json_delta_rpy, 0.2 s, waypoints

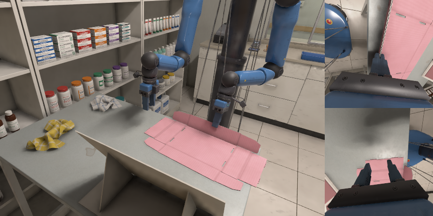R 487 -227 937, 0 0 -100, -100 1 0, 47. L 377 84 877, 33 -4 -94, 94 -9 33, 2. Base. Camera 1242 257 1439, -76 -41 -50, -50 87 4

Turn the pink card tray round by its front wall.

{"right": {"position": {"x": 0.1, "y": 0.8, "z": 0.5}}, "left": {"position": {"x": -1.2, "y": -18.0, "z": 0.0}, "rotation": {"roll": 0.3, "pitch": 2.3, "yaw": 10.8}, "grip": 0.05}, "base": {"forward": 0.0, "left": -0.1, "turn_left": 0.0}}
